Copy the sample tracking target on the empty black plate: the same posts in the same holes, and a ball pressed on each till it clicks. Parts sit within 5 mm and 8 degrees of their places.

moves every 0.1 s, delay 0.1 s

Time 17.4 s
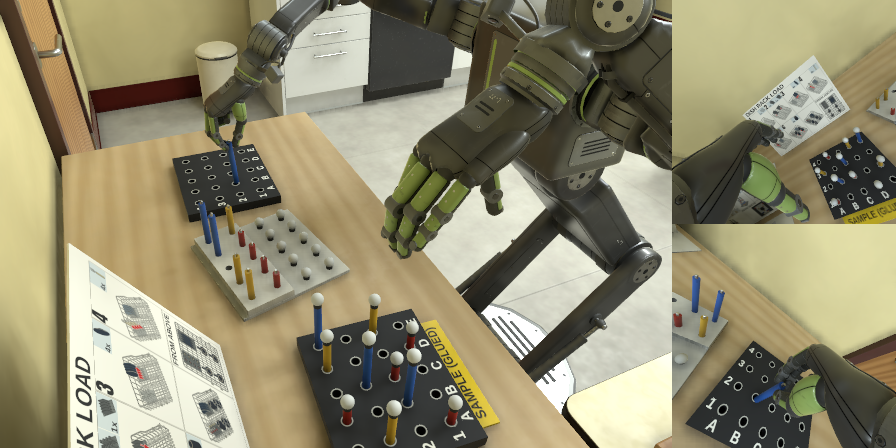C537 R442636506500600500407500463005t515537624i523559626m507556625r490541561l479540555e505574579 L526578362500600500593500537096t515512623i521394624m504394625r487393622l472396602e608576359

hold
R501497501
hold
hold
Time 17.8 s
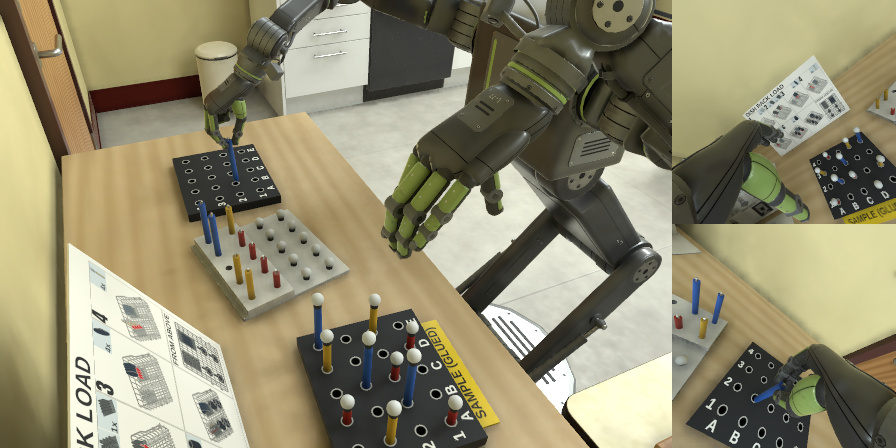C537 R442635506500600500407500463005t515537624i523559626m507556625r490541561l479540555e505573579 L526578362500600500593500537096t515512623i521394624m504394625r487393622l472396602e608576359

hold
R501500499
R500500498
R500501497
hold
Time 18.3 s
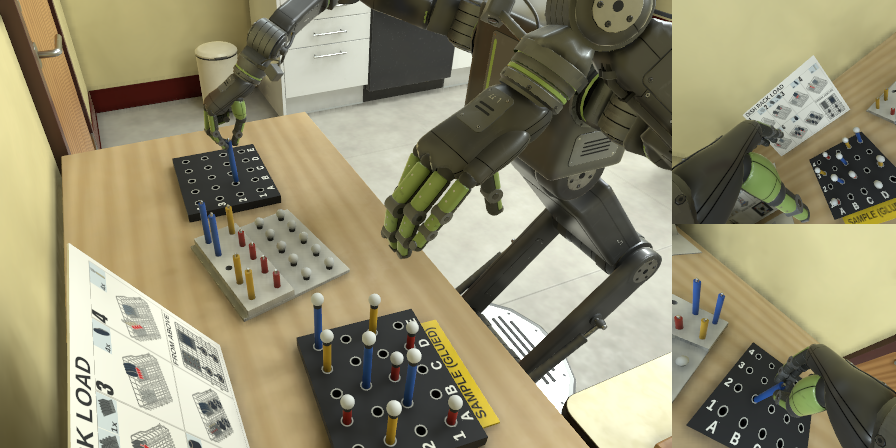C537 R442635505500600500407500462005t515537624i523559626m507556625r490541561l479540555e504573578 L526578362500600500593500537096t515512623i521394624m504394625r487393622l472396602e608576359

R501501500
R500501501
R500502502
R500502501
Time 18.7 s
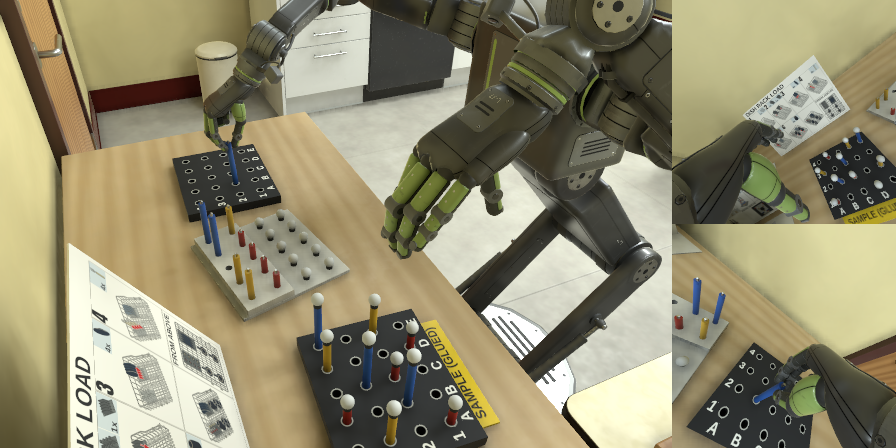C537 R442636505500600500407500463005t515537624i523559626m507556625r490541561l479540555e504574578 L526578362500600500593500537096t515512623i521394624m504394625r487393622l472396602e608576359

R500502501
R501502501t500503499i500497499
R502503502
R503504503
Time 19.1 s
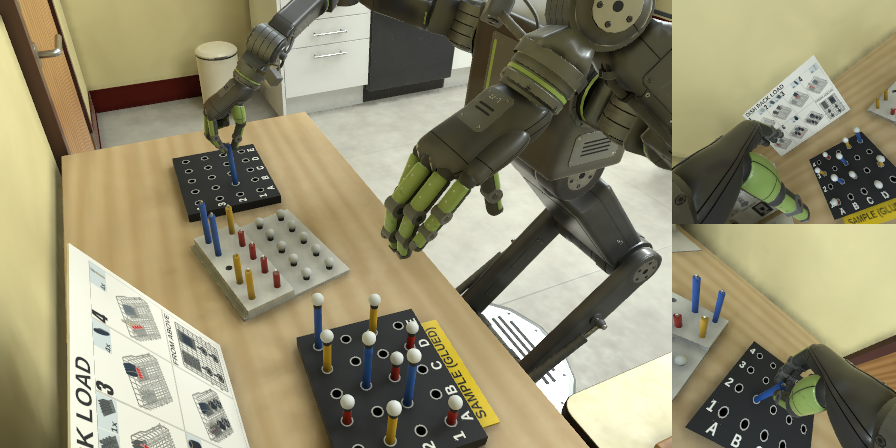C537 R442638505500600500407500463005t515537624i524559625m507556625r490541561l479540555e504574578 L526578362500600500593500537096t515512623i521394624m504394625r487393622l472396602e608576359

R503504503
R503503502
R502502501
hold
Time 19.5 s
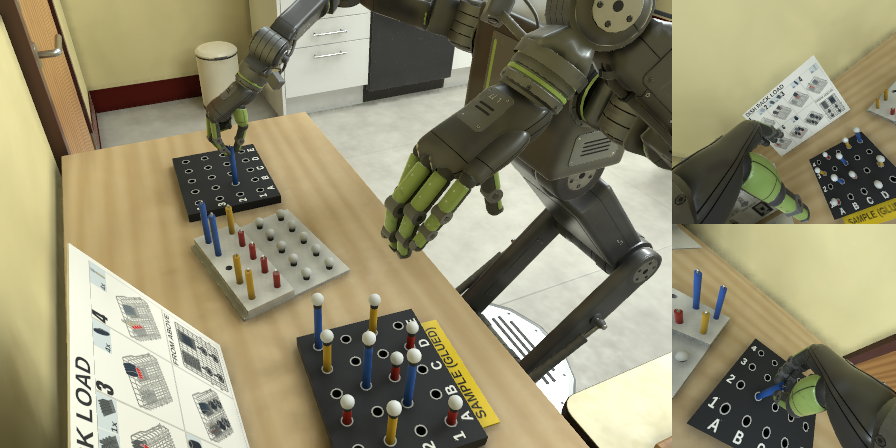C537 R442640506500600500407500463005t515537624i524559625m507555625r490541561l479540555e504575579 L526578362500600500593500537096t515512623i521394624m504394625r487393622l472396602e608576359

R501499501
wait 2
Rt500502500i500499500
R501497501t500501500i500500501m500499500
Rt500498500i500502500m500502500
R501496500t500496500i500504500m500505500
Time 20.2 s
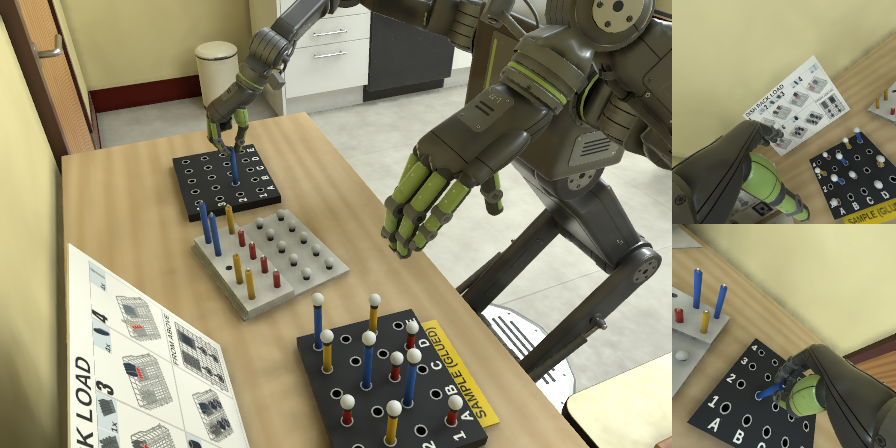C537 R442640506500600500407500463005t515537625i524559626m507556625r490541561l479540555e504575579 L526578362500600500593500537096t515512623i521394624m504394625r487393622l472396602e608576359

R501489500t500491500i500509500m500510500r500500501l500500501
R501481499i500506500r500500502l500500502
R501479494t500495500i500502500
R503481486r500500502l500500502
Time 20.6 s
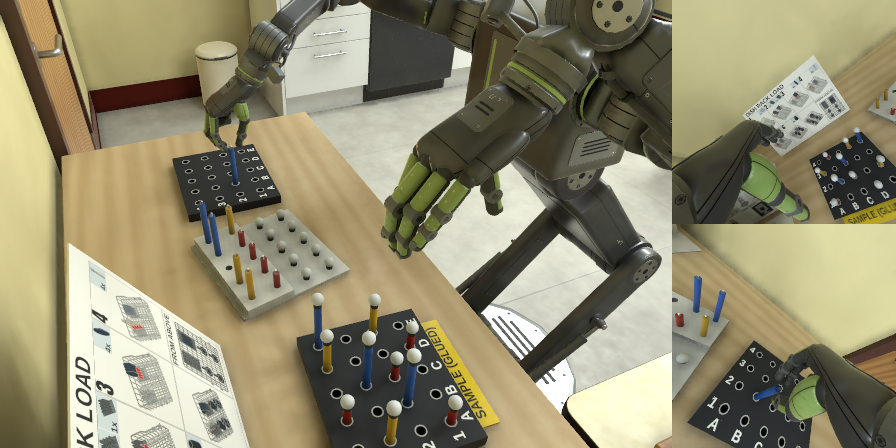C537 R442636505500600500407500463020t515530625i524566626m507564625r490541562l479540556e505574580 L526578362500600500593500537096t515512623i521394624m504394625r487393622l472396602e608576359

R505486471r500500502
R508491459
R509495451r500500502l500499501e485490462
R509497449r500499501e486491458
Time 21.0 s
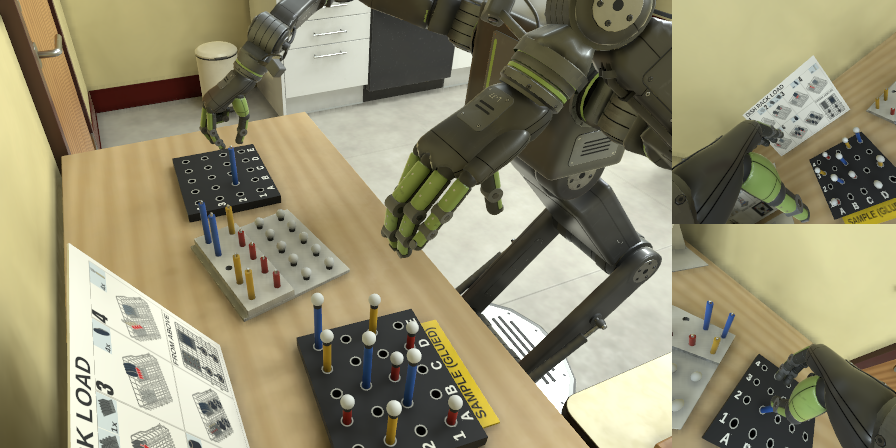C537 R445629491500600500407500463022t515528625i524565626m507566625r490541565l478540558e500569567 L526578362500600500593500537096t515512623i521394624m504394625r487393622l472396602e608576359

R510497448e488493456
R510498449l501500501
R510498449
R510499449
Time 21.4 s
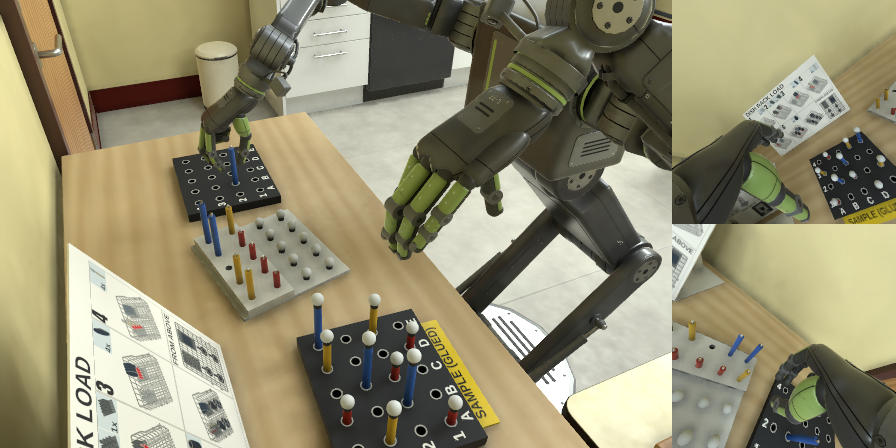C537 R449629469500600501407500463022t515528625i524565626m507566625r490540566l479539559e495567548 L526578361500600500593500537096t515512623i521394624m504394625r487393622l472396602e608576359

R509498449
R509498449
R509499450
R509499451
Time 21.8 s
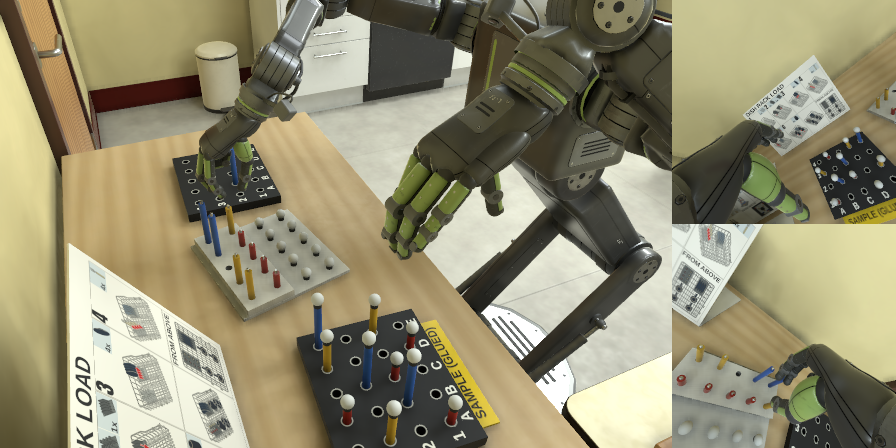C537 R452629449500600501407500463022t515528625i524565626m507566625r490540566l479539560e495568532 L526578361500600500593500537096t515512623i521394624m504394625r487393622l472396602e608576359

R509502455
R508504462
R505507475
R503507488
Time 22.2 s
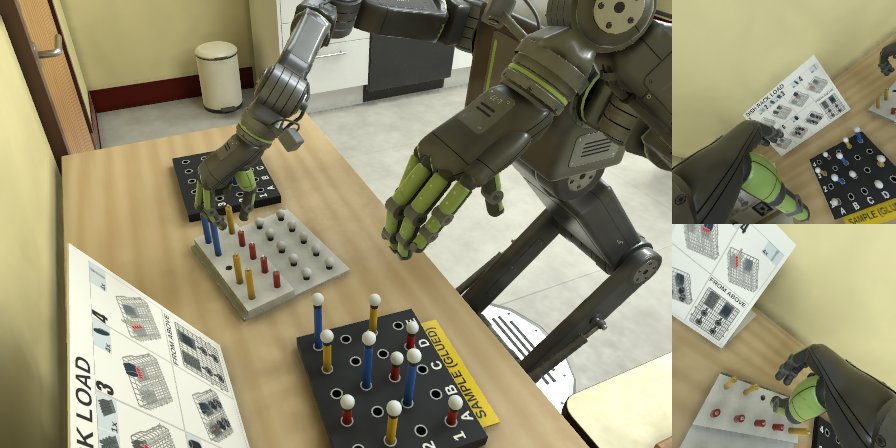C537 R456630427500600501407500463022t515528625i524565626m507566625r490540566l479539560e499572510 L526578361500600500593500537096t515512623i521394624m504394625r487393622l472396602e608576359

R501506497499500500500
R501503501
R501501502
hold
